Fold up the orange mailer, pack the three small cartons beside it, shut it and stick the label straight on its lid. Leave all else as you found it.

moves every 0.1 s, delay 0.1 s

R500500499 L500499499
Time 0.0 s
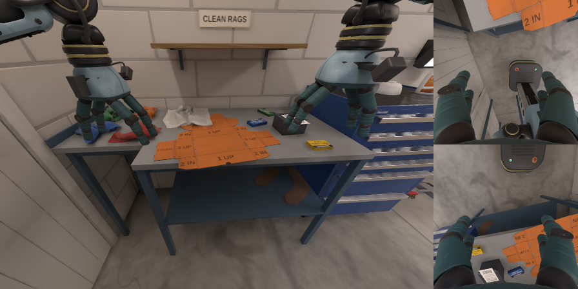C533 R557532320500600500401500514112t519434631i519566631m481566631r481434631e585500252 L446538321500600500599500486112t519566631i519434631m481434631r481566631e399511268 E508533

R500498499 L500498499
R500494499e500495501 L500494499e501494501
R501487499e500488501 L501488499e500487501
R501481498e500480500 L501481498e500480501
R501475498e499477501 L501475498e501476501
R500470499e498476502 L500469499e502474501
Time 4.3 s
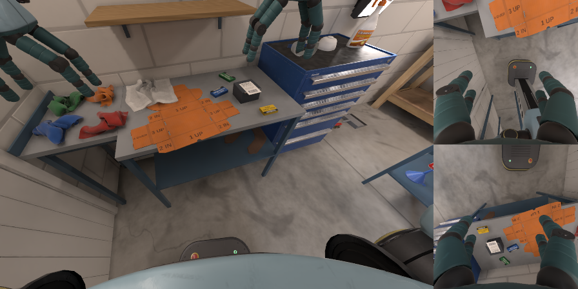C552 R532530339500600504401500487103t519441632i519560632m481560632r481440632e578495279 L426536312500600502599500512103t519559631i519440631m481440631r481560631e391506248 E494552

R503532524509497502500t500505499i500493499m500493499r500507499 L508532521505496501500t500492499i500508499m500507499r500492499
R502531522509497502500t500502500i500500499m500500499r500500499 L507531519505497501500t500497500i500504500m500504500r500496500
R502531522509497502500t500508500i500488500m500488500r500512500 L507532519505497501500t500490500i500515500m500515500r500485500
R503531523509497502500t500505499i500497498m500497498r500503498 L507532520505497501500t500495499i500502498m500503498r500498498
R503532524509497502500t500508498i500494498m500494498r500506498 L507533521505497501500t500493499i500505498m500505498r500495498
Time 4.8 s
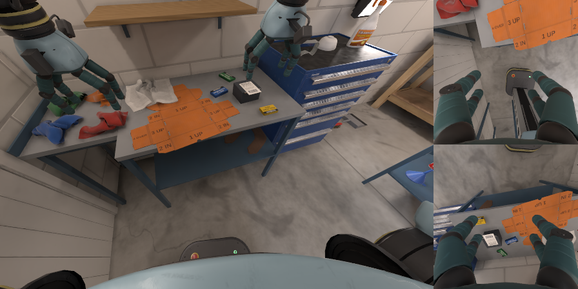C552 R533545351496598517402499483083t519449633i519548633m481548633r481452633e585502284 L429551322497600509598501518078t519549633i519455634m481455633r481545633e390511254 E494552

R503532523508497502500t500507499i500495498m500495498r500505498 L507533521505497501500t500493499i500504498m500504498r500496498
R503532522509497502500t500510499i500491499m500491499r500509499 L507532521505497501500i500504499m500504499r500496499e505503513
R503531522509497502500t500506500i500491500m500491500r500509500e509516509 L507532521505496501500t500493499i500511499m500512499r500489499e507502514
R503532522509497502500i500497500m500497500r500503500e510522512 L507532521506497501500t500497500i500504500m500504500r500496500
R503531523509497503500t500510500i500491500m500491500r500509500e510523512 L507533521505497501500t500491500i500509500m500509500r500491500
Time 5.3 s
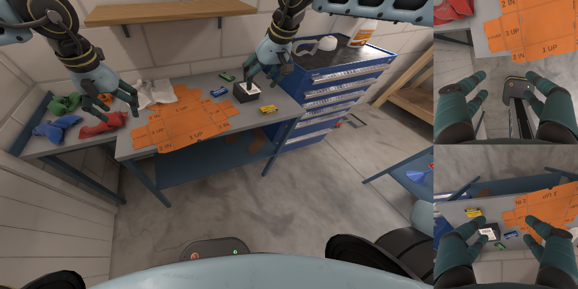C552 R534560362492595529403499478062t519461631i519538631m481538631r481462631e589508287 L432566332495599515597501523061t519539631i519462631m481463631r481538631e392513260 E494552

R503532523509497503500t500507500i500490499m500490499r500510499 L507532522505497501500t500495500i500507500m500507500r500493500e506510519
R503532522509497502500t500514498i500478496m500478496r500522496 L507532522505496501500t500488498i500519497m500519497r500481497e507510520
R503532521509497502500t500505500i500495500m500495500r500505500 L507532522506496500500t500495500i500505500m500505500r500495500e508510519
R503531521509497502500t500509501i500496501m500496501r500504501e505523511 L507532522506497501500t500490500i500508500m500508500r500492500e509512520
R503531522509498502500t500503501i500498502m500498502r500502502e505525511 L506533522506497501500t500491501
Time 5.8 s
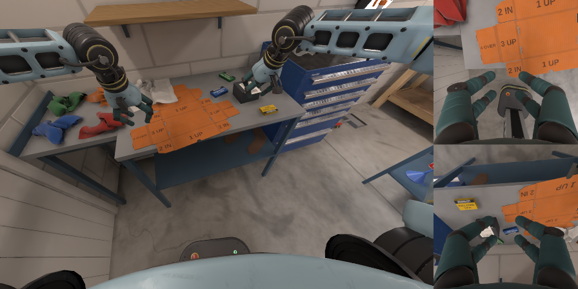C552 R535575373487590541404498473035t519473630i519524630m481524630r481476630e592516292 L435581343493597522596501529037t519528631i519475630m481476630r481525630e395516268 E494552

R503532522509498502500t500509501i500491501m500491501r500509501e502523511 L506533523505497501500t500495500
R503533522509497502500t500506500i500495500m500495500r500505500e499518510 L506533523505497501500t500495500i500504500m500504500r500496500
R503532521509497502500t500506500i500494500m500494500r500506500e498518509 L506530521505497501500t500497499e509520520
R503532521509497502500t500504498i500494498m500494498r500506498e500524510 L504520514t500489496i500514495m500514495r500486495e504518514
R503530520508498502500t500510496i500485494m500485494r500515494e500526510 L502510506t500496499i500505499m500505499r500495499
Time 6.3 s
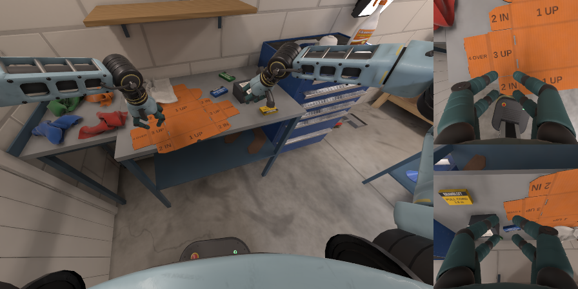C552 R535589383482584552405499468019t519482631i519518631m481518631r481482631e593526296 L438596353490595528594501533022t519518631i519481631m481481631r481519631e400522277 E494552

R502520513506498501500t500504499i500495498m500495498r500505498 Lt500491497i500514495m500514495r500486495
R502509505t500507498i500490496m500490496r500510496 Lt500505502i500495502m500495502r500505502
Rt500498501i500502502m500502502r500498502 Li500494503m500494503r500506503
Rt500496502i500506503m500506503r500494503
hold
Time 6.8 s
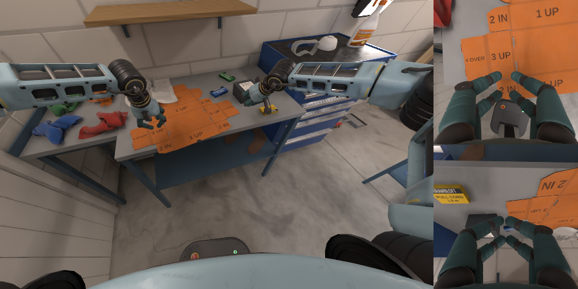C552 R536596388480580557406500466003t519489629i519508628m481508628r481492628e593533298 L438598354490595529594500533016t519517630i519485630m481485630r481515630e400525278 E494552

hold
Ri500503501m500503501r500497501 L500499499i500499500m500499500
L500498498
hold
hold
hold
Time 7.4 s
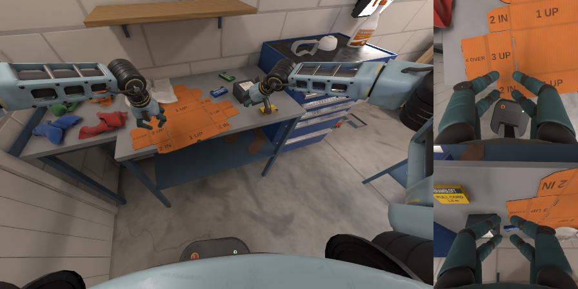C552 R536596388480580557406500466014t519485631i519515631m481515631r481485631e593532298 L438597354490595529594500533020t519518631i519482631m481482631r481518631e400525278 E494552

hold
B506501503
B516503507
B527506512
B536508516
B543510519
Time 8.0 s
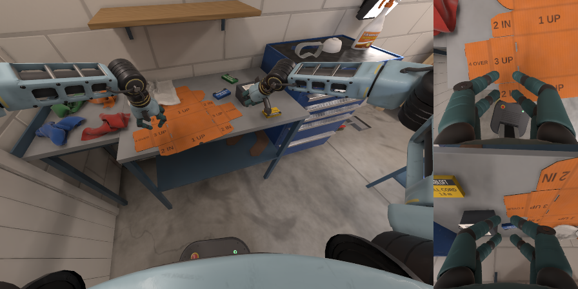C552 R536596389480580557406500466014t519485631i519515631m481515631r481485631e592533300 L438597355489595529594500533020t519518631i519482631m481482631r481518631e399526280 E494552

B547511520
B547511521
B545510520
B540509518
B533508515
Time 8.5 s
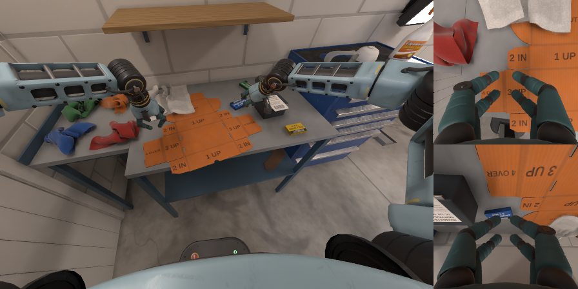C552 R536597388480580557406500466014t519485631i519515631m481515631r481485631e594532298 L438597354490595529594500533020t519518631i519482631m481482631r481518631e400525278 E494552

B523505511
B512502506
hold
hold
hold
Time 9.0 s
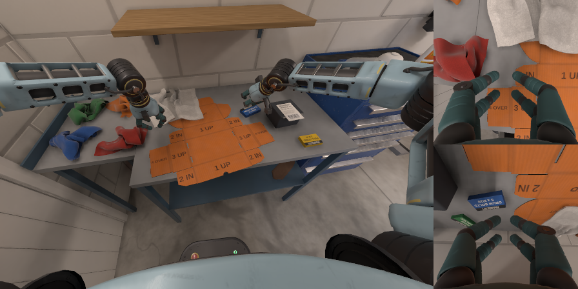C553 R536596387480580557406500466014t519485631i519515631m481515631r481485631e594532297 L438597353490595529594500533020t519518631i519482631m481482631r481518631e400525277 E494552

hold
hold
hold
hold
hold
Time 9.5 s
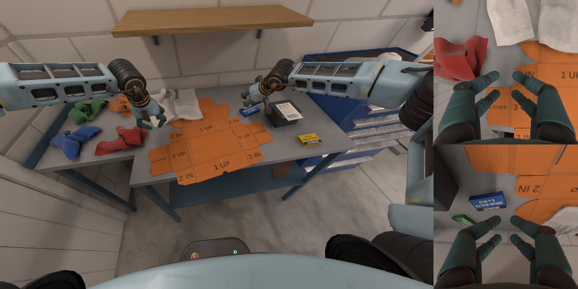C552 R536596388480580557406500466014t519485631i519515631m481515631r481485631e594532298 L438597354490595529594500533020t519518631i519482631m481482631r481518631e400525278 E494552

hold
R500499499
hold
hold
R500513499 L500514499
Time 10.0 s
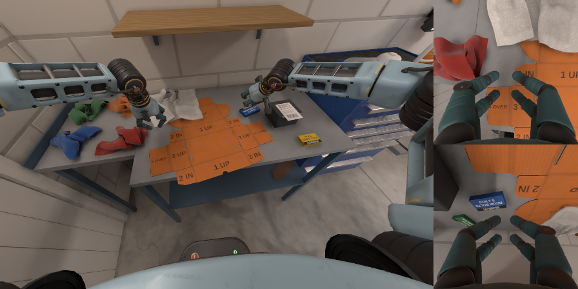C552 R536596388480580557406500466014t519485631i519515631m481515631r481485631e593532298 L438597354490595529594500533020t519518631i519482631m481482631r481518631e400525278 E494552

R500528499 L500528499
R500538500 L500538500
R500540501 L500540501
R500539500e495524507 L500540500e502523510
R500537499 L500538499e501526509
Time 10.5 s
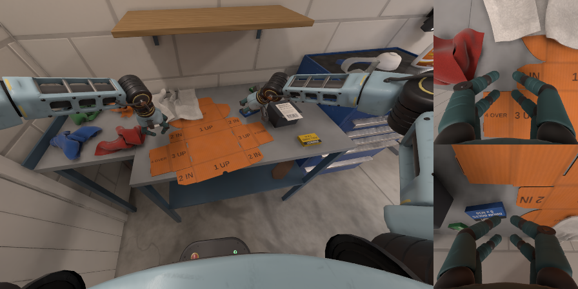C552 R536608388480580557406500466014t519485631i519515631m481515631r481485631e592537300 L438609355489595529594500533020t519518631i519482631m481482631r481518631e401530281 E494552

R500530498 L500531499e502520507
R500522498 L501522499e503512505
R499512498 L501511499e503507504
hold
hold
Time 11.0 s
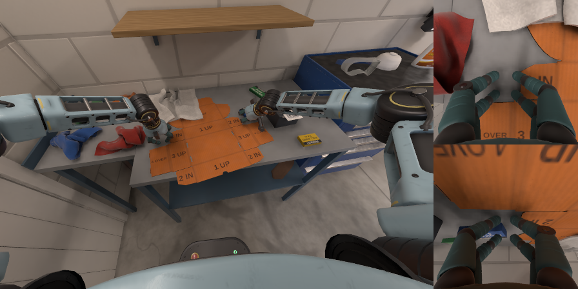C552 R536621388480580557406500466014t519485631i519515631m481515631r481485631e590544302 L438622355490595529594500533020t519518631i519482631m481482631r481517631e401537284 E494552

hold
R499502497 L503503498r500502500
R497502494 L505502497
R498502488499502500500 L504502496500501500500
R500502483499504500500t501501500i500502501e508504496 L501502496500503500500
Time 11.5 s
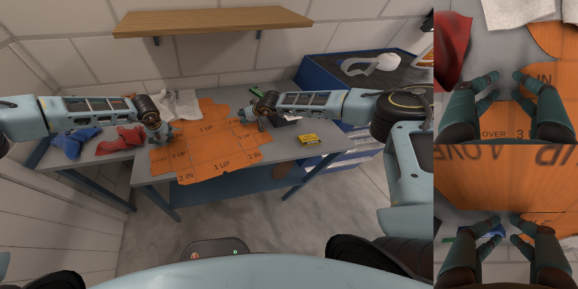C552 R536621388480580557406501466014t518484631i519514631m481515631r481485631e590544303 L439622355489595529594500533020t519518631i519482631m481481631r481517630e402538284 E494552

R501503476499506500500e514507492 L497502497500506500500r500502501
R502503472500508500500e516511491 L495502498500508500500r500502501
R502503468500509500500i500503501e517513490 L494502499500509500500m500499501
R501503467499509500500 L493502499500509500500r500500501
R500503467499509500500i500504501 L493502499500509500500
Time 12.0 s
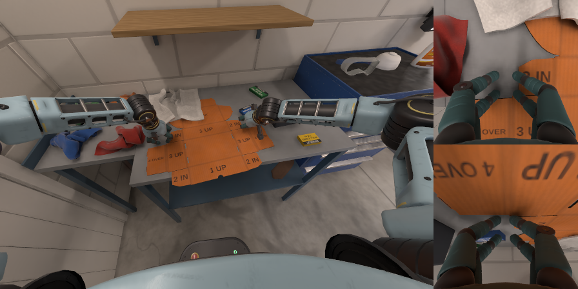C552 R536621377486580559403500477012t518485631i519513631m481515631r481485631e597547299 L438621354493595530597500523020t519518631i519482631m481483631r481521631e399538283 E494552

R500503468499509500500e512510492 L493502499500509500500r500498500
R500502472500508500500e509510494 L494503499500508500500r500497500
R500502478500506500500i500505502e506507494 L496503499500506501500m500498500
R499502487500504500500e502505498 Lr500496500
Re500503500 Lr500496500
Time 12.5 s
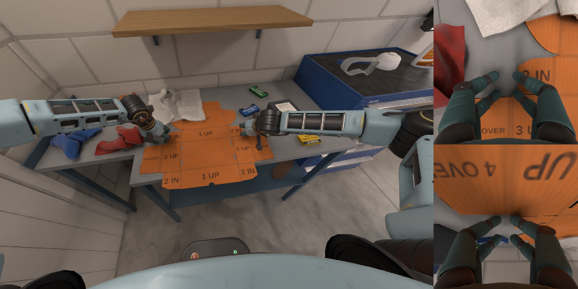C552 R536620365493579561401500488013t519485631i519514631m481515631r481485631e602550295 L436621354497595531599499512020t519518631i519482631m481483631r481520631e397538281 E494552

Lm500498500r500496500
R499502498499500500500 Lr500496500
hold
Rt500499500 Lm500501500r500495500
R500501499t500498500i500506501m500501500r500499500 L496500500t500502500i500497500m500498500r500498500
R502495506499499500500 L495486504500499501500
R503486512499498500500t500494500i500511501m500505500r500495500 L494472507501499501500t500506500i500494500m500494500r500503499
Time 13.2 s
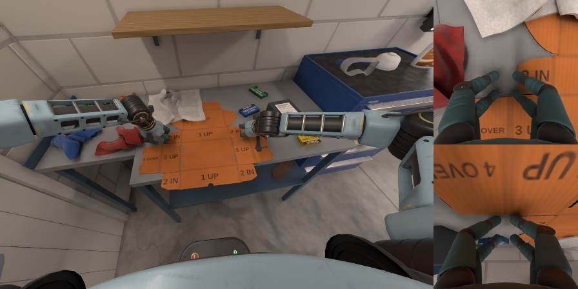C552 R536621365493580560401500489014t519485631i519515631m481515631r481485631e602551295 L436621354497595530599499511021t519519631i519481631m481481631r481519632e396538281 E494552

R499473508498498499500i500508501 L497466505504498501500i500495500r500506499
R492465497496498499500t500495500i500504500m500506500r500494500 L500471498507498501500t500505500i500495500m500495500r500507500
R480472483493498498500t500495500i500502499m500506500r500494500e490482507 L502478494509498502500t500506500i500493500m500494500r500509500
R470483475489498498500t500495500i500503499m500506500r500494500e483485512 L503484493510498502500t500506500m500494500r500507500
R464491471487498498500t500494500i500505499m500507500r500493500 L504488493511497502500t500508500i500492500m500492500r500509500e496491493
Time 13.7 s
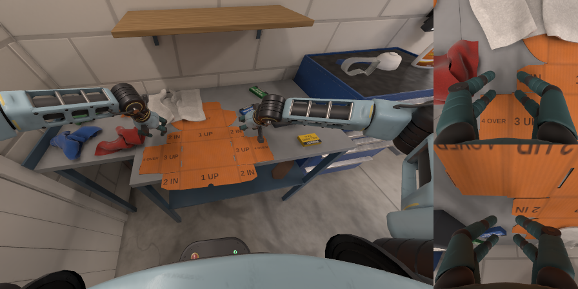C552 R534610365492583556401500486030t519478631i519524632m481521631r481478631e601546295 L435610355495593537599500514036t519526631i519474631m481474631r481525631e394534277 E494552

R462494470486497498500t500495500 L505490493511497502500t500505500i500495500r500506500
R461494469486497497500t500493500i500506500m500507500r500493500 L506490492511497502500t500508500i500491500m500491500r500509500e494499494
R461495468486497497500i500505500 L507490492511498502500t500505500i500494500m500494500r500506500e494505495
R459494468487497498500t500493500i500508500m500508500r500492500 L508490492511498502500t500509500i500490500m500491500r500510500e496504497
R459494467487497498500i500506500 L508490493511498502500t500505500i500495500m500495500r500505500e499501499
